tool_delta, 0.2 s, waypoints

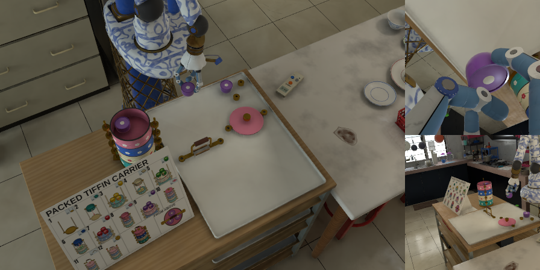R -51 1263 1059, -11 98 -19, -50 -22 -84, 48, tips 0 29 102, 30 15 147, -30 16 147. Base. Camera 1419, -1 84 55, 100 1 0

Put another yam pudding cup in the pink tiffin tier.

R490559480499503487485t500500500i481498495m518499495
